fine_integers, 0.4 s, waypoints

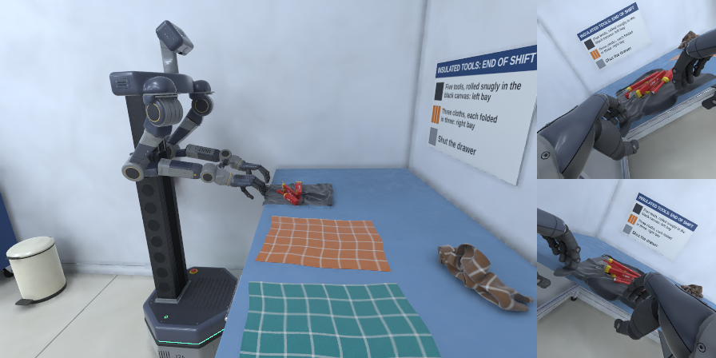R 377 -32 836, 45 25 -86, 88 6 48, 44, tips 15 18 124, 21 76 125, 4 76 125, -13 77 122, -28 79 109. L 374 116 836, 46 -25 -85, -88 3 -48, 44, tips 15 -18 124, 21 -76 126, 4 -76 125, -13 -77 122, -27 -79 109. Base. Camera 587 -1226 1282, -12 95 -30, 99 12 -4
37663,-3230,83646,18980,21474,7490,4354,1457,1757,12436,2119,7603,12517,398,7620,12522,-1259,7664,12158,-2756,7872,10943,37437,11613,83588,-19220,21220,-7588,4351,1465,-1785,12445,2102,-7632,12555,362,-7641,12531,-1296,-7710,12156,-2722,-7905,10885,0,0,0

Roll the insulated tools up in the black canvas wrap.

37415,-3542,84026,19207,21555,7151,4585,1465,1617,12436,2118,7729,12516,400,7744,12519,-1258,7794,12159,-2758,7988,10939,37026,11697,84004,-19473,21331,-7166,4587,1470,-1633,12445,2100,-7758,12554,364,-7764,12528,-1295,-7838,12157,-2726,-8023,10876,7,-1,0
